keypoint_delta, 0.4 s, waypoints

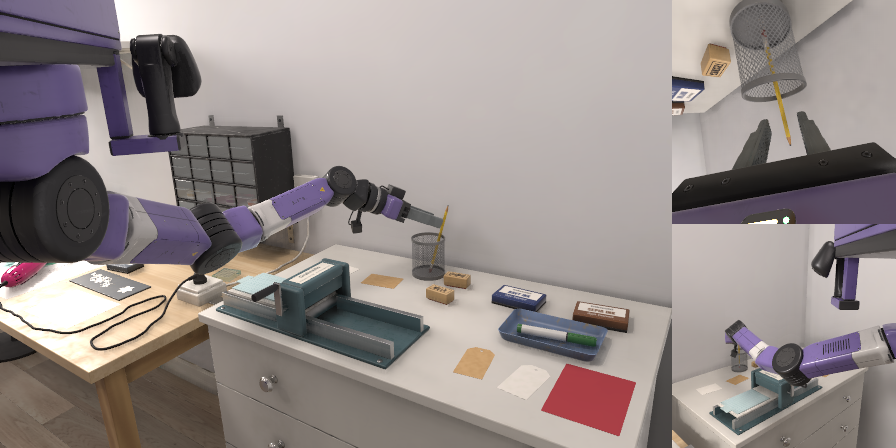R 211 370 1193, 87 43 25, -27 0 96, 40. Camera 512, -2 29 96, 100 6 0

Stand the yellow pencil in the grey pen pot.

R456448488501500500501500500
